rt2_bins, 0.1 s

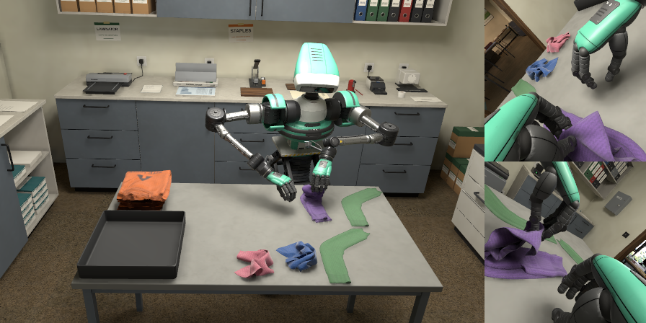R 476 -249 55, 27 26 -93, 66 65 38, 20, tips 15 29 124, 21 65 125, 4 65 125, -12 65 121, -28 68 110. L 471 -118 85, 5 -5 -100, -76 64 -7, 0, tips 19 -43 122, 23 -61 127, 4 -56 125, -13 -50 122, -28 -52 109. Base. Camera 1974 -877 1012, -87 23 -44, 25 97 3

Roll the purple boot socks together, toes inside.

0 128 128 128 128 128 128 200 128 128 128 128 128 128 128 128 128 128 128 128 128 128 128 126 130 133 126 124 128 255 128 128 128 128 128 128 128 128 128 128 128 128 128 128 128 128 128 128
